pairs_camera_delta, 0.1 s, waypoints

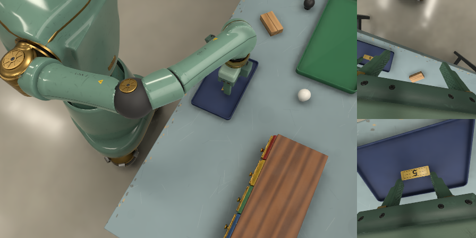R 162 -112 931, 10 40 91, 49 -82 31, 59. L 76 -411 870, 9 40 91, 35 -87 34, 110. Base. Camera 844, -9 -40 -91

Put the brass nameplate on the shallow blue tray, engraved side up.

R: position x=+2 y=+4 z=+5 rotation rx=-0.1 ry=-0.1 rz=+0.0 grip=-5 | L: position x=+0 y=+0 z=+0 | base forward=+0 left=+0 turn_left=+0.1
